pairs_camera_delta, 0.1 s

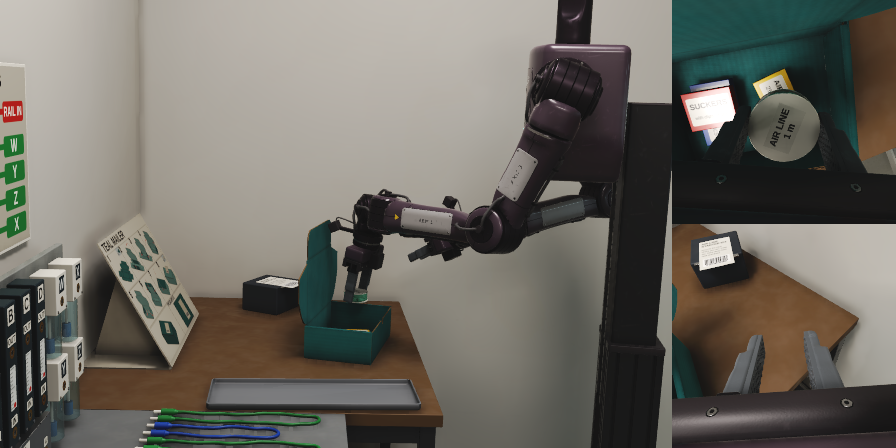R 209 80 2102, -67 38 64, 65 -11 75, 34. L 46 165 1947, -19 95 24, 49 -12 87, 57. Base. Camera 589, 3 -99 -16

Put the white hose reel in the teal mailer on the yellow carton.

R: position x=+0 y=+0 z=+0 | L: position x=-1 y=+27 z=+4 grip=-3 | base forward=+0 left=+0 turn_left=+0.0
